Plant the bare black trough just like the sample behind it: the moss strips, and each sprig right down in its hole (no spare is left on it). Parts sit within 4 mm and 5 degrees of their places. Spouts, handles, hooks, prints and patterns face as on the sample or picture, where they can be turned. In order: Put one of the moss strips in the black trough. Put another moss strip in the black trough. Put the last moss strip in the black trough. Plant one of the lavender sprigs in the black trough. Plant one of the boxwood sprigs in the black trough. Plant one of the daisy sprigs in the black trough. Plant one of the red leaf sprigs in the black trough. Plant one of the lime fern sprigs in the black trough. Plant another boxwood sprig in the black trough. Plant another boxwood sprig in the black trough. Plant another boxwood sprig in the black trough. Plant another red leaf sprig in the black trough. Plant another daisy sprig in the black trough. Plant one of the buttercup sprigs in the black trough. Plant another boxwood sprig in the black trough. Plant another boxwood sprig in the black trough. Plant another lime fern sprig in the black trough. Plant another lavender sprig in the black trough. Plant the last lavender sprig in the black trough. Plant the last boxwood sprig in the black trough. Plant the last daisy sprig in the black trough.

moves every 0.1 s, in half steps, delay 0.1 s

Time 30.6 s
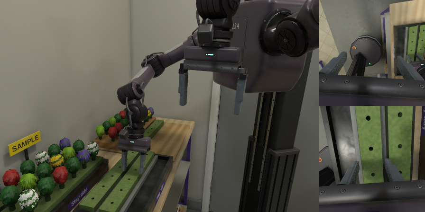C516 R475613433494598481404500528056e492526518 L525534368500600500413500549110e585457327

R512462600502500499500
R513482610
R512494610504502499500e535470585
R512498610e539466580
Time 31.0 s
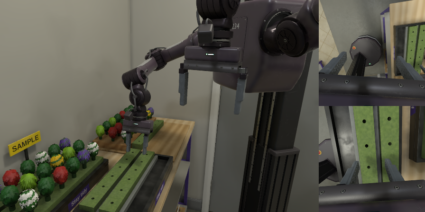C516 R477604453494598481404500528056e497520537 L525534369500600500413500549110e585457327

R512500610504500499500
R512502612506500498500
R512500610504502499500
R513500610504502499500
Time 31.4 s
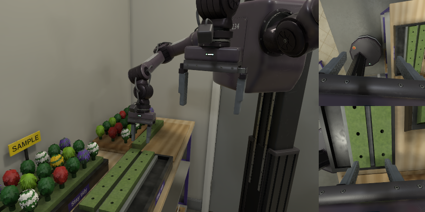C516 R480604478495599485404500529056e507512555 L525534369500600500413500549110e585457327

R513500610504502499500
R512502610504502499500
R512500610504502499500
R512500610506502498500
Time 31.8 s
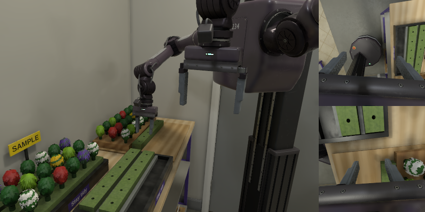C516 R482604502496599487405500530056e521503568 L525534369500600500413500549110e585457327

R511500609
R513500608504500499500
R513500610504502501500
R513500610504502501500
